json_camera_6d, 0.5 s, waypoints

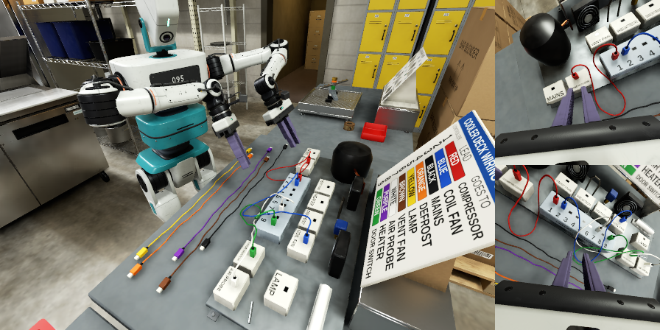R -6 -5 796, 43 87 24, -15 33 -93, 23. L 192 -91 967, 50 82 29, -66 57 -48, 18. Base. Camera 599, -3 -83 -55
{"right": {"position": [-0.006, -0.005, 0.796], "rotation": [0.892, -0.361, -0.274, -0.153, 0.328, -0.932], "gripper": 0.023}, "left": {"position": [0.192, -0.091, 0.967], "rotation": [0.559, -0.053, -0.828, -0.662, 0.574, -0.483], "gripper": 0.018}, "base": [0.000, 0.000, 0.000]}

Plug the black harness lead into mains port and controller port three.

{"right": {"position": [-0.045, 0.034, 0.764], "rotation": [0.963, -0.220, 0.157, 0.206, 0.220, -0.954], "gripper": 0.023}, "left": {"position": [0.168, -0.121, 0.996], "rotation": [0.391, 0.374, -0.841, -0.841, 0.516, -0.162], "gripper": 0.023}, "base": [0.000, 0.000, 0.000]}
